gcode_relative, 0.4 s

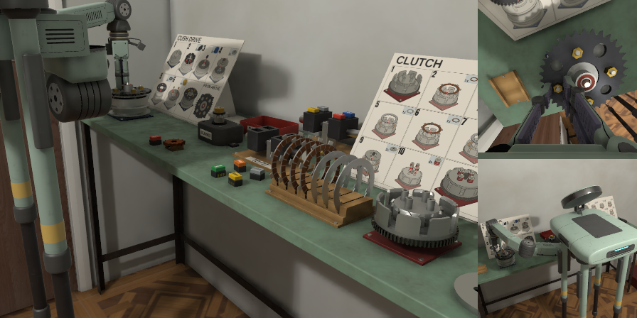R 529 490 108, 0 0 -100, -34 -94 0, 20. Base. Camera -90 -1032 356, 57 76 -31, 81 -59 1

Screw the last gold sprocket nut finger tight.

G91 G1 X5.0 Y1.3 Z-0.1 A-0.1 B0.1 C50.4 S19.9
